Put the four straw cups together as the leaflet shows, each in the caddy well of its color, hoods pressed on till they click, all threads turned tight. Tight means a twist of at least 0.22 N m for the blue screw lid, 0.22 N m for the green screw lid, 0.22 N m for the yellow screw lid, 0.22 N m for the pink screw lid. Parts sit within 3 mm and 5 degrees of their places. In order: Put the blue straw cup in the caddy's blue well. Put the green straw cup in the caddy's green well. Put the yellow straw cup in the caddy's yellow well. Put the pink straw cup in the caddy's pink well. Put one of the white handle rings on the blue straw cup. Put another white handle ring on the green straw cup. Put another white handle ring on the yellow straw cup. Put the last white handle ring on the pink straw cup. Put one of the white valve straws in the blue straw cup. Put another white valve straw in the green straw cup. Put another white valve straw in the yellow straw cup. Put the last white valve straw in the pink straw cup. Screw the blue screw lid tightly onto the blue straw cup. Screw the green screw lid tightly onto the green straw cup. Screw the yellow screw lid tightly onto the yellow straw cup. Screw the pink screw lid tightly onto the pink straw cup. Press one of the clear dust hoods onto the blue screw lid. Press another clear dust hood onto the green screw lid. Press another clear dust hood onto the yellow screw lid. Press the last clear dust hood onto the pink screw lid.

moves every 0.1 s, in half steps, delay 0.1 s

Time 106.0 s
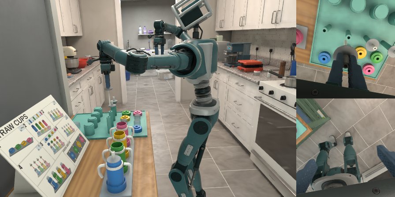C517 R525539628499600500539500592110e573499685 L448567522500600501491499600011e491527461

L523492397
L523498394
L525498395
L525498395
L523500394
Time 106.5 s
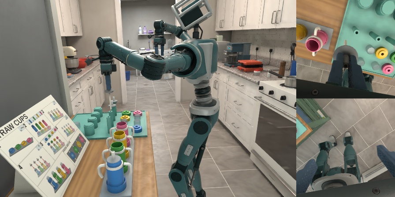C517 R525539627499600500539500592110e573499685 L455563492500600501491499600011e508531447

L523500394
L525498395
L526498394
L526498394
L523500397
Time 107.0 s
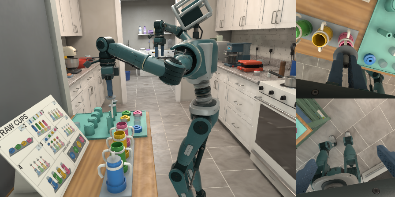C517 R525540627499600500539501592110e573499685 L460563467500600501491499600011e526535440

L523500397e549488488
Re499496501 L523498394e549472491
L525498395499500501500e545464495
L525502395e541464497
L522510401e535460500
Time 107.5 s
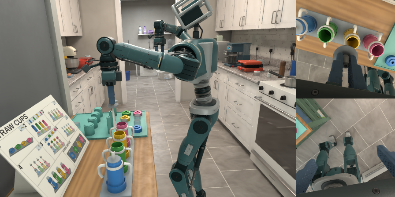C517 R525540627500600500539500592110e573498685 L466563439500600501491499600011e538531437

L516542426e524468500
L509576454
L503598481
L501604496
L500590500
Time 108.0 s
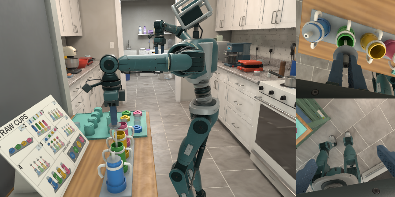C517 R525539627499600500539500592110e573498685 L470580422499600501491499600011e544525437

L500568500
L500538500
L500514500
hold
hold
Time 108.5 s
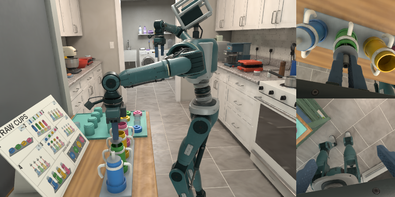C517 R525539627499600500539500592110e573498685 L470592422499600501490499600011e543526437

hold
hold
L501508501
L501518501
L500522500
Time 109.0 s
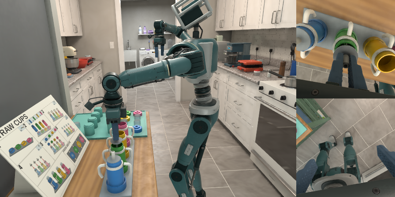C517 R525539627499600500539500592110e573498685 L470593422499600501490499600011e543526437

L499518501e496510499
L500514500
L500510500
hold
hold
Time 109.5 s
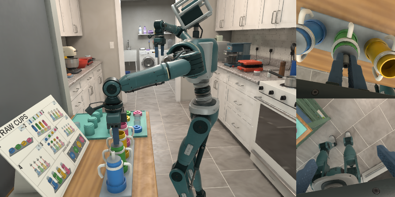C517 R525540627499600500539500592110e573498685 L470598422499600501490499600011e543527436

hold
L500500500500500500519
hold
hold
hold
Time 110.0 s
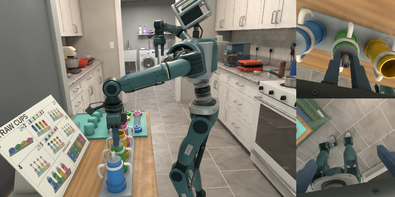C517 R525540627499600500539500592110e573498685 L470598422499600501490499600024e543527436

hold
hold
hold
hold
L500468500
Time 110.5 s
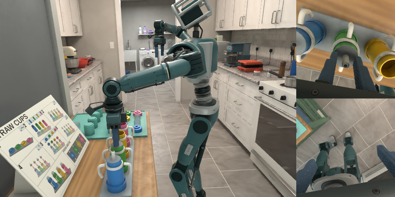C517 R525539627499600500539500592110e573498685 L470598422499600501490499600030e543527436

L499438507
L493436540
L485452576
L479476600e489504501
L477496609
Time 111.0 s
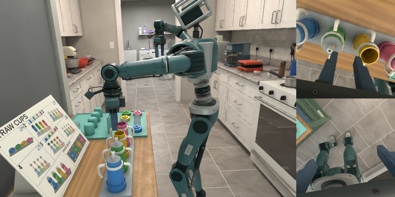C517 R525539627499600500539500592110e573498685 L469586430499600501491499600030e544525437

L477502612
L478502610
L478504610
L477504612
L477504612
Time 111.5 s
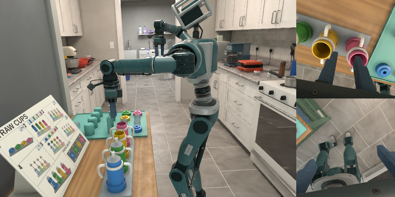C517 R525539627499600500539500592110e573498685 L463585463499600501491499600030e535527437

L478502610
L478502610
L478502610
L477504612
L478504610
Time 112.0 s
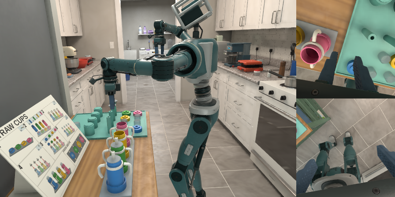C517 R525539627499600500539500592110e573498685 L457586492500600501491499600030e517531443

L480502611e416520551
L477502612e419518559
L477502612e421514566
L480504611
L477502612
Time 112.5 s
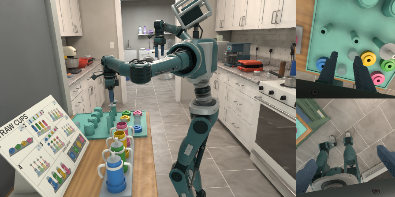C517 R525539627499600500539500592110e573498685 L452587519500600500491500600030e495537457

L480504609
L483512590
L489518566
L493514534
hold
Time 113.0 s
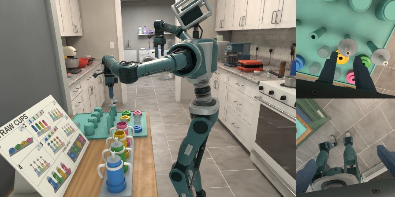C517 R525540627499600500539500592110e573498685 L447589545500600500491500600030e481541477

L500500500
hold
L500502500
L499514499
L500528497
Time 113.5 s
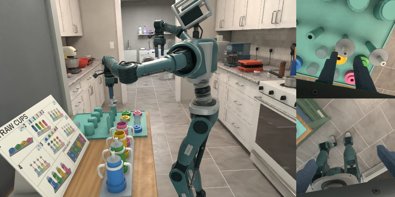C517 R525539627499600500539500592110e573498685 L447590546500600501491499600030e480541478

L500538497501500499500
L500542500
L500534500
L500524500
hold
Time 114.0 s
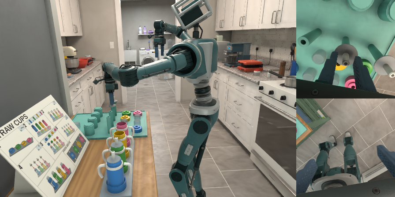C517 R525540627499600500539500592110e573498685 L447599545501600501491499600030e481544478

hold
L500500500
hold
L500500500500500500470
hold
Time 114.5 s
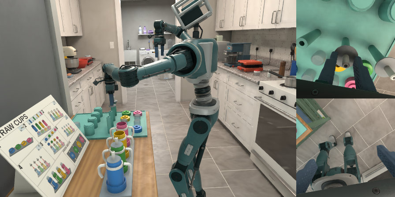C517 R525539627499600500539500592110e573498685 L447600545501600501491499600030e481545478

hold
hold
hold
hold
hold
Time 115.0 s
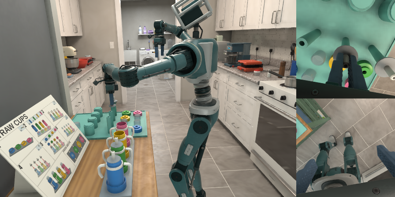C517 R525539627499600500539500592110e573498685 L447600545501600501491499600011e481545478

hold
L500468500
L500432500
L500404500
L503394500
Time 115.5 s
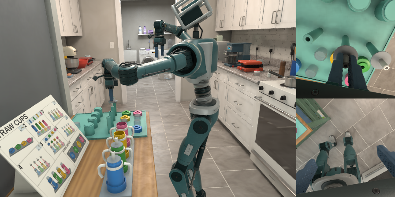C517 R525539627499600500539500592110e573498685 L447591545501600501491499600011e480543477

L503390497
L502394486
L510424450
L518458414
L524482393e554490417
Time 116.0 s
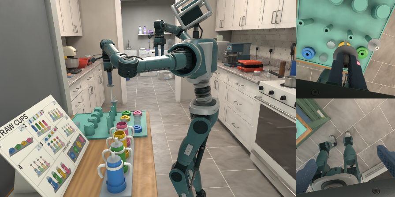C517 R525540628499600500539501592110e573498685 L449566538500600501491499600011e481534476

L526494391e567490417
L526498391
L526498391
L526496388
L526496391
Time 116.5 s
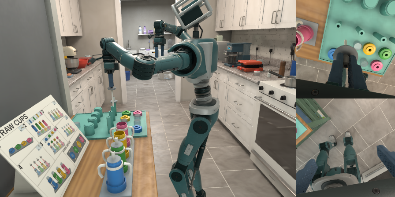C517 R525540627499600500539501592110e573498685 L455564512500600501491499600011e498532454

L526496391
L526498391
L526496391
L526496391
L526496391e572498477
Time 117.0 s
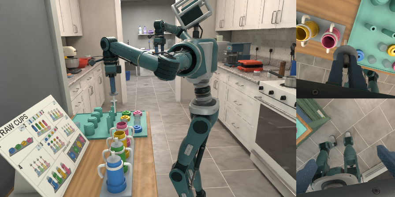C517 R525539627499600500539501592110e573498685 L462563480500600502491498600011e521530441

L526498391e564504483
L527500390e562492488
L525506395e562476491
L519536417e552468496
L511570446497500500500e540480498
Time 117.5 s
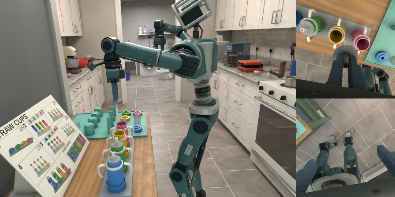C517 R525539627499600500539500592110e573498685 L468563454500600502491498600011e539528437

L506596473e523494499
L501604490e508500500
L501596499e500502500
L501576501e494504500
L499542501
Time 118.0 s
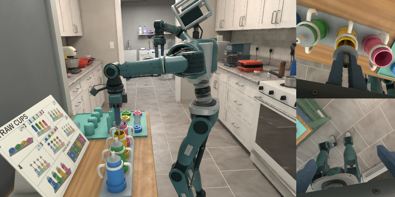C517 R525539627499600500539500592110e573499685 L470589446501600501491499600011e544526437

hold
hold
hold
hold
L500508500
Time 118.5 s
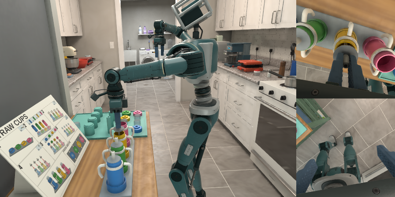C517 R525539627499600500539500592110e573499685 L470592446500600501491499600011e543526437

L500518500
L500522500
L500518500
L500514500
L500510500
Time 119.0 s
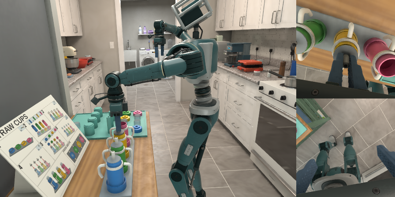C517 R525539627499600500539500592110e573499685 L470596446500600501490499600011e543526437

hold
hold
hold
L500500500501500499519
hold
